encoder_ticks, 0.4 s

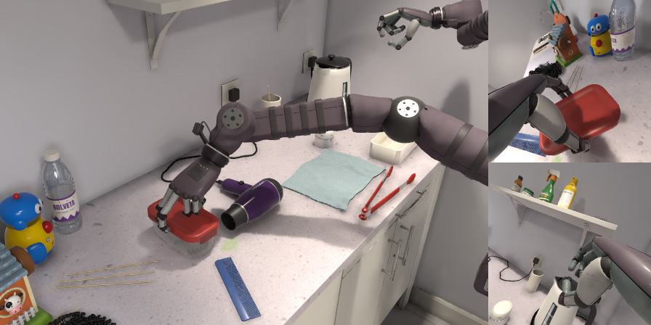R joints -49 40 -88 111 -65 -73 73, 680 -260 317, 51 45 -73, 74 20 64, 8, tips 16 24 122, 16 60 123, 7 35 79, -9 32 70, -22 32 62. L joints -11 76 -78 49 18 51 74, 739 548 73, 17 8 -98, 0 -100 -8, 92, tips 15 12 140, 24 -95 141, 6 -95 140, -9 -36 57, -23 -35 52. Torso joints 537. Camera 109 1072 689, 56 -66 -51, -76 -65 0
1493,2500,1044,3307,1309,1214,2876,8,16,24,122,16,60,123,7,35,79,-9,32,70,-22,32,62,1928,2911,1162,2606,2258,2625,2892,92,15,12,140,24,-95,141,6,-95,140,-9,-36,57,-23,-35,52,537

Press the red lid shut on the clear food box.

1492,2500,1043,3307,1309,1214,2877,8,16,25,122,16,60,123,7,35,79,-9,32,69,-22,32,62,1933,2909,1168,2604,2260,2627,2889,77,15,-9,142,23,-83,141,6,-83,139,-9,-36,57,-23,-36,52,537
